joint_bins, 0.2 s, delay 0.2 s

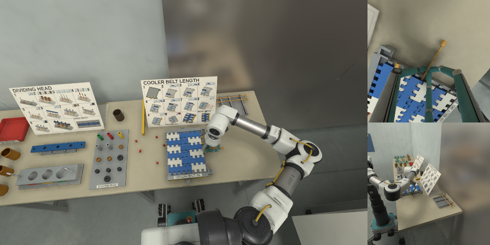R joints 74 57 -76 116 -99 93 59, 421 -188 31, 0 2 -100, -100 2 0, 4, tips 0 -12 200, 6 4 199, -5 4 199. Torso joints 364. Base. Head -6 60. Camera 69 -15 993, 49 -5 -87, -10 -99 0

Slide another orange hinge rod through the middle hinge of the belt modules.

128 128 128 128 128 128 128 15 128 126 128 129 129 128 127 129 128 128 128 128 128 128 128
